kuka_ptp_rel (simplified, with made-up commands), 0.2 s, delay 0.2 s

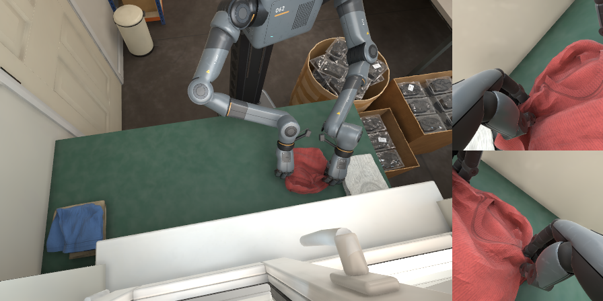R joints 35 54 -62 107 19 -75 90, 579 -208 23, -1 -1 -100, 92 -40 -1, 0, tips 18 43 120, 25 60 125, 6 58 125, -13 53 121. L joints 55 17 -62 66 37 -48 31, 682 -59 27, 3 0 -100, -85 53 -3, 0, tips 17 -43 121, 25 -58 125, 6 -58 124, -13 -53 121. Torso joints 644. Base. Camera 743 -566 974, -34 17 -93, 42 91 1

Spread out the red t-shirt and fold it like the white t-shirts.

R: PTP_REL {A1 0.37, A2 1.88, A3 1.16, A4 2.27, A5 2.09, A6 0.53, A7 -2.75}
R: SET_index({index_x 0.0, index_y -1.1, index_z -0.6})
L: PTP_REL {A1 -0.18, A2 1.90, A3 1.12, A4 4.38, A5 0.00, A6 -3.41, A7 1.19}
